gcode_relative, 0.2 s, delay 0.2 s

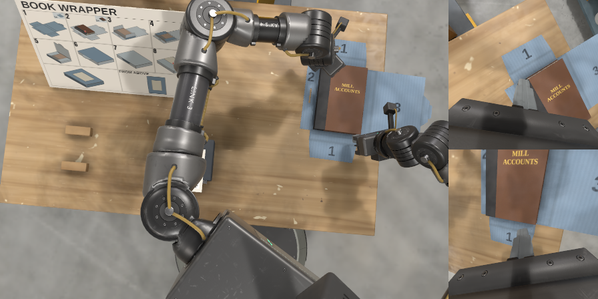R 486 0 57, -1 32 -95, 75 -62 -22, 0. L 616 194 58, 33 -16 -93, -23 -97 9, 0. Base. Camera 169 208 1270, 6 5 -100, 60 -80 0

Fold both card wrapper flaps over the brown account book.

T1 G91 G1 X-20.3 Y-7.5 Z-3.0 A-5.5 B0.8 C1.5 S0.1
T2 G91 G1 X23.4 Y8.1 Z-4.0 A6.3 B1.2 C-5.0 S0.0
